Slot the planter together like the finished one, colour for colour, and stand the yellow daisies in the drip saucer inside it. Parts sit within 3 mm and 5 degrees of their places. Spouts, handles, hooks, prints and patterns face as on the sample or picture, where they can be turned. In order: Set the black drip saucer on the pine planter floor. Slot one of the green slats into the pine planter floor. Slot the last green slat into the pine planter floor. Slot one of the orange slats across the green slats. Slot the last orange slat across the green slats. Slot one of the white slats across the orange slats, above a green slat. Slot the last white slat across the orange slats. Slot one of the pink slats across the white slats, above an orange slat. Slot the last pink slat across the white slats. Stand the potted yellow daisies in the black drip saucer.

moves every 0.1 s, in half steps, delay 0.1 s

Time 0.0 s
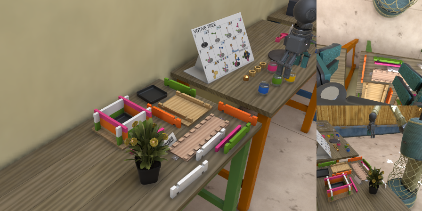C535 R626651524499600500425499434112e729531515

hold
B504500504
B515500515
R496502502 B530501529
B543502541
R490506503 B551502549
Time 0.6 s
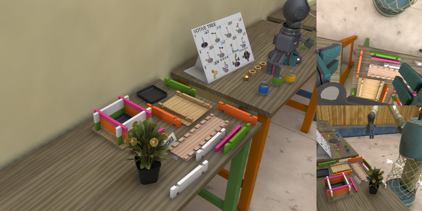C535 R612650525498600500429499429112e719531522

B556503553
B557503555
R496500498 B553502550
B546502543
B534501533
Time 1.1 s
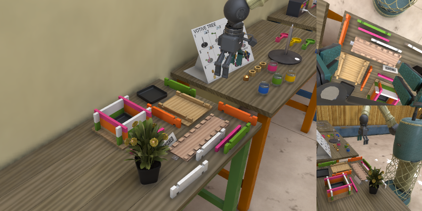C535 R563651526500600500444500417112e669531542

R506496497 B520501519
hold
R508494499
hold
hold
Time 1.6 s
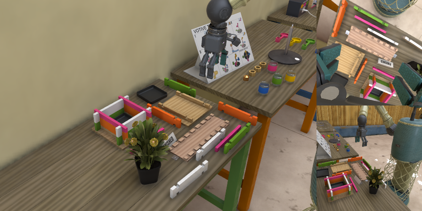C535 R552650524499600500448499414112e652531547

hold
R500500498
hold
hold
hold
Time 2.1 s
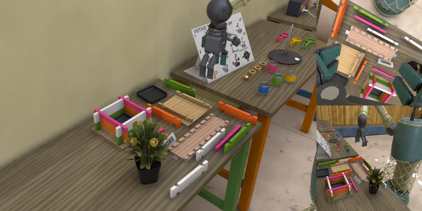C535 R552651524499600500448499414112e652531547

R489508509500502500460
R478518520500502500460
R460532536500504500460
R444544550500506500460e446532518
R437552557500508500462e437542521
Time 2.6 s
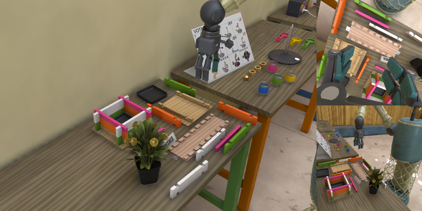C535 R545656530499600500446499416063e647534548

R435554559500508500500e437544519
R435552561502508500500e436546517
R433552561502508502500e438548517
R433554561502508502500e440550515
R435554561502508502500e438554515
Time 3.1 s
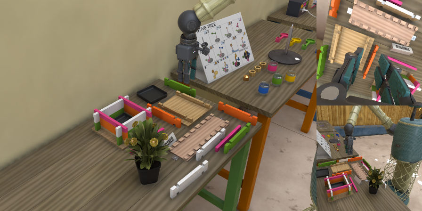C535 R528670546500600499440500420035e630546554

R433554561502508502500e440556513
R433554561502508502500e440560511
R433554561500508500500
R433554561500508500500
R435556561502508502500
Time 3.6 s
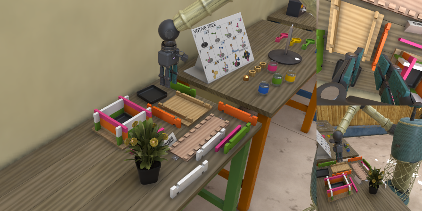C535 R510685563501600499434500425035e613563558

R433556561502508502500e445576506
R435554559502508502500e445582506
R435556559502508502500e448582500
R437556555502506502500e446584496
R444552550502506500500e451584492
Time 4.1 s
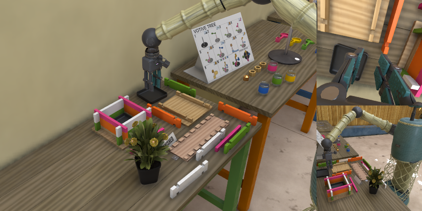C535 R492701580501600499429500430035e597584559

R456544537502506502500
R469538529502504502500
R482526516
R493518505
R498508502
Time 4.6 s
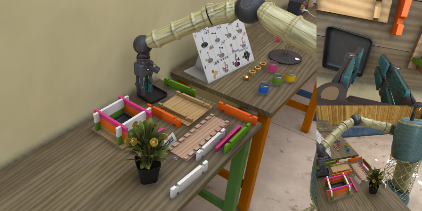C535 R483711588501600500426500432035e587602557

hold
hold
hold
R495510507
R490524513
R491540511500502500500
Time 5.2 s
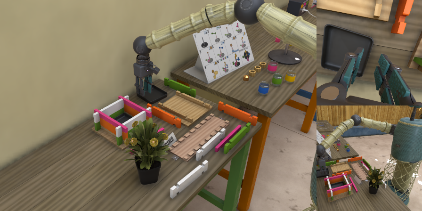C535 R483713589500600500426500432035e586604557

R493544507
R498536502
R500522498
R500510498
hold
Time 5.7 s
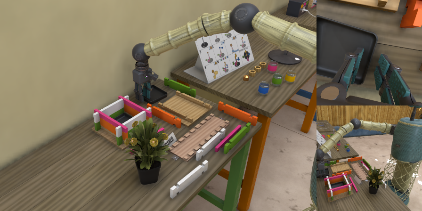C535 R482723591500600500426500433035e584612556

hold
R500498498500500500464
hold
hold
R500500500
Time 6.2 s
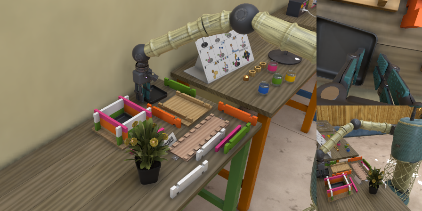C535 R482723591500600500426500433022e584613556

hold
hold
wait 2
R500484498500498500500
R504468496500496500500
R515452494500490500500
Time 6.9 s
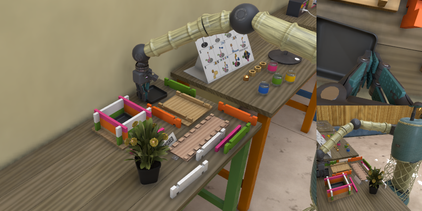C535 R482722591500600500426500432002e584612556

R526448487500480500500e534448520
R534448484500472500500
R542454481498466500500
R547458479498464498500
R547462477500464498500
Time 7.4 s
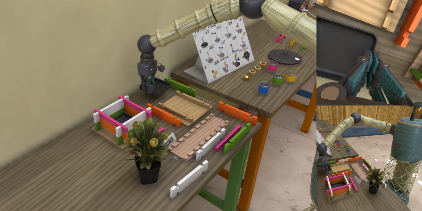C535 R489709587499600500442500419002e593597561

R547470479500462498500
R545478477498462500500
R545484479498464500500e546476523
R547488479500464498500e544478521
R547490477500464498500
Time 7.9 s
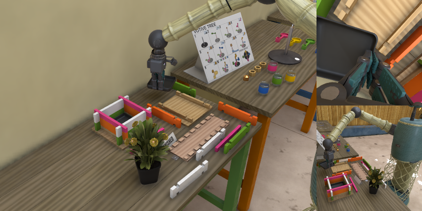C535 R501702581499600500473500404002e605586566

R545492477500462500500
R545498477498462500500
R547500479498464498500
R545502479500464498500
R545504479500464500500e540496521
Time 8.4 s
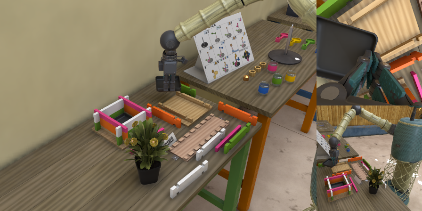C535 R514701575500600500508500400002e616580571

R545504477500464500500e540500523
R549506479500464500500
R547508477498462498500
R545508477498462498500
R545508477500464500500
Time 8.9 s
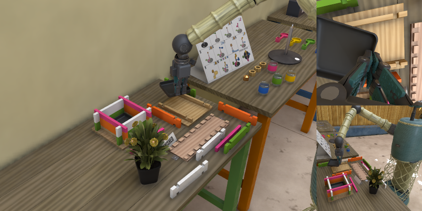C535 R527703569500600500542500409002e627579576

R547510479500464500500
R543512479500466500500e532506516
R538516480500468500500
R532520484500474498500
R525524489500480498500
